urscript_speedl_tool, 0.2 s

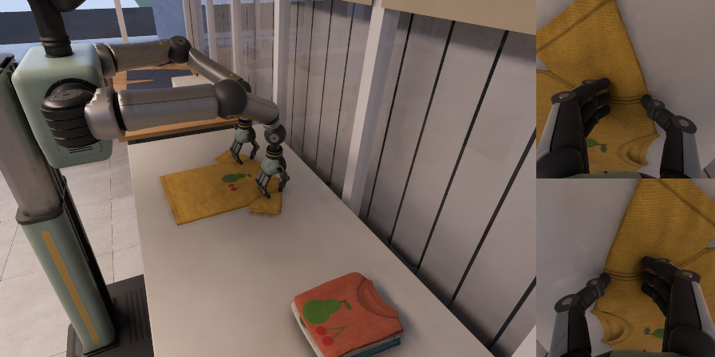R 25 735 1036, -2 100 -2, -90 -2 -43, 44, tips 0 -31 145, 23 30 147, 0 30 146, -23 30 146. L -95 735 1282, -2 100 0, 89 2 45, 44, tips 0 31 145, 23 -30 147, 0 -30 147, -23 -30 147. Base. Camera 754, 0 55 83, 100 -1 0

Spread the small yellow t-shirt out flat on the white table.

speedl(in_tool([0.000, -0.002, 0.001, 0.00, 0.00, 0.00]), a=5) # right
rq_move(212) # right
set_thumb([0.000, 0.063, -0.016]) # right
set_index([0.000, -0.030, -0.006]) # right
set_middle([0.000, -0.036, -0.006]) # right
set_ring([0.000, -0.038, -0.006]) # right
speedl(in_tool([0.000, 0.000, 0.000, 0.00, 0.00, 0.00]), a=5) # left
rq_move(217) # left
set_thumb([0.000, -0.068, -0.019]) # left
set_index([0.000, 0.035, -0.008]) # left
set_middle([0.000, 0.035, -0.008]) # left
set_ring([0.000, 0.035, -0.008]) # left
set_base([0.000, 0.000, 0.00])
